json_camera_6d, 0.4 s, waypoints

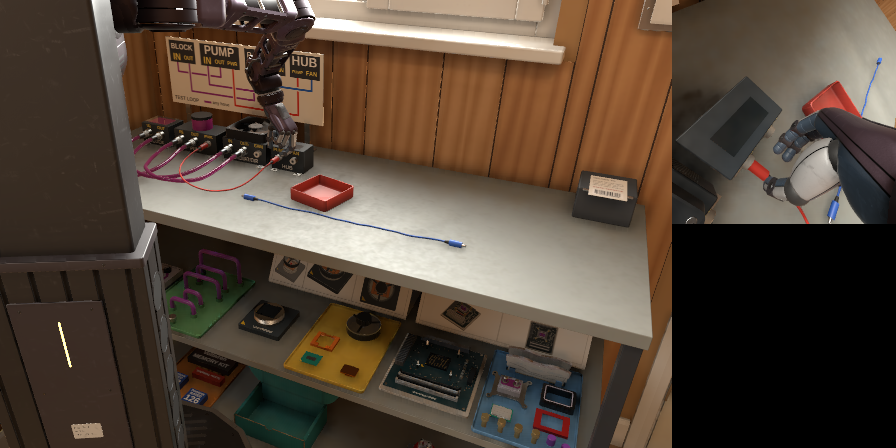R -148 -192 1441, -35 77 54, 84 51 -19, 25, tips 12 21 104, 20 58 105, 6 58 105, -8 34 55, -17 33 50. Base. Camera 592, 2 -88 -48
{"arm": {"position": [-0.148, -0.192, 1.441], "rotation": [0.425, -0.386, 0.819, 0.836, 0.513, -0.192], "gripper": 0.025, "thumb": [0.012, 0.021, 0.104], "index": [0.020, 0.058, 0.105], "middle": [0.006, 0.058, 0.105], "ring": [-0.008, 0.034, 0.055], "little": [-0.017, 0.033, 0.050]}, "base": [0.000, 0.000, 0.000]}

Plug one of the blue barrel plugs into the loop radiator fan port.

{"arm": {"position": [-0.156, -0.207, 1.409], "rotation": [0.424, -0.383, 0.821, 0.836, 0.514, -0.192], "gripper": 0.030, "thumb": [0.012, 0.018, 0.104], "index": [0.020, 0.061, 0.105], "middle": [0.006, 0.060, 0.105], "ring": [-0.008, 0.034, 0.055], "little": [-0.017, 0.033, 0.050]}, "base": [0.000, 0.000, 0.000]}
